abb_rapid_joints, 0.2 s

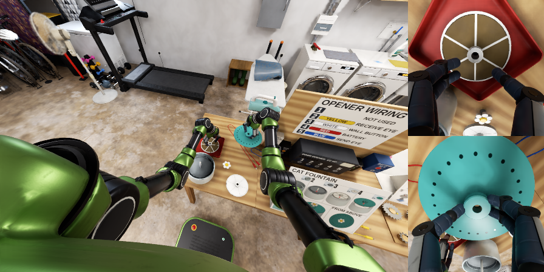R joints -8 40 59 28 -70 135, 739 -85 170, 0 0 -100, -64 -76 0, 33, tips 0 -25 144, 12 25 146, -12 26 146. L joints -2 25 67 30 -67 125, 663 149 66, -1 2 -100, 62 -78 -3, 49, tips 0 34 145, 12 -32 146, -12 -33 147. Torso joints 719. Base. Camera 108 24 896, 57 19 -80, 31 -95 0
T_ROB_R: MoveAbsJ [-7.5,40.0,59.4,27.6,-69.7,134.9], vmax, fine, tool0;
T_ROB_R: g_MoveTo 32.8;
T_ROB_R: Set_thumb [0.0,-24.7,144.2];
T_ROB_R: Set_index [11.5,24.8,146.2];
T_ROB_R: Set_middle [-11.5,25.6,146.3];
T_ROB_L: MoveAbsJ [-2.4,25.3,67.0,30.4,-67.4,125.0], vmax, fine, tool0;
T_ROB_L: g_MoveTo 49.4;
T_ROB_L: Set_thumb [0.0,34.1,145.2];
T_ROB_L: Set_index [11.5,-32.4,146.4];
T_ROB_L: Set_middle [-11.5,-32.5,147.0];
Set_torso [718.5];
Set_base [0.0,0.0,0.0];

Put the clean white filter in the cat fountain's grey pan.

T_ROB_R: MoveAbsJ [-7.5,40.0,59.5,27.6,-69.8,135.0], vmax, fine, tool0;
T_ROB_R: g_MoveTo 17.9;
T_ROB_R: Set_thumb [0.0,-5.7,138.2];
T_ROB_R: Set_index [11.5,7.4,141.0];
T_ROB_R: Set_middle [-11.5,6.4,139.9];
T_ROB_L: MoveAbsJ [-6.5,20.2,78.2,29.5,-73.1,128.0], vmax, fine, tool0;
T_ROB_L: g_MoveTo 49.5;
T_ROB_L: Set_thumb [0.0,33.8,144.9];
T_ROB_L: Set_index [11.5,-32.5,146.4];
T_ROB_L: Set_middle [-11.5,-32.4,147.0];
Set_base [-0.1,-0.1,0.0];
